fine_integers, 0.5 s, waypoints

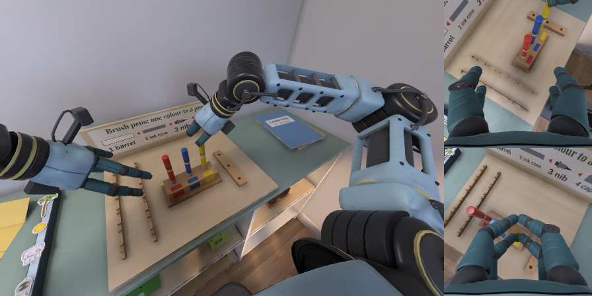R 462 -164 201, 51 29 -81, 50 -86 0, 0, tips 19 -6 132, 19 7 132, -19 7 131, -19 -10 132. L 419 38 210, 29 -49 -82, -86 -51 0, 112, tips 18 65 131, 19 -65 131, -19 -65 131, -19 65 131. Base. Camera 122 -43 470, 64 -38 -66, -51 -86 0
46232,-16366,20091,-27472,-7433,-8882,0,1869,-641,13197,1857,698,13236,-1857,730,13120,-1857,-987,13176,41937,3757,21030,23811,-13609,7485,11170,1846,6492,13119,1857,-6470,13104,-1857,-6478,13107,-1857,6474,13104,0,0,0

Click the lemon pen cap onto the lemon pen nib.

46371,-16465,19852,-27630,-7464,-8631,0,1869,-141,12997,1857,-98,12839,-1857,230,12920,-1857,-387,12976,42110,3663,20956,23818,-13602,7456,11170,1850,6492,13117,1857,-6477,13098,-1857,-6486,13100,-1857,6478,13099,-33,40,3
